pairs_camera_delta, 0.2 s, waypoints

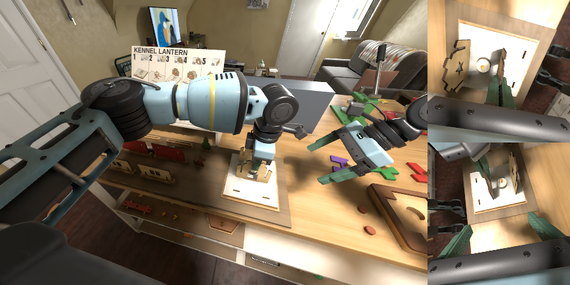R 291 54 397, -55 52 66, 25 -65 72, 110. L 131 72 447, 0 74 68, -26 65 -71, 3. Base. Head 15 42. Camera 1263, 0 -74 -67

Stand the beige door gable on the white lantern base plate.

R: position x=+1 y=+0 z=+0 | L: position x=+0 y=+0 z=+0 rotation rx=-0.9 ry=-0.1 rz=-0.2 grip=+13 | base forward=+0 left=+0 turn_left=+0.0
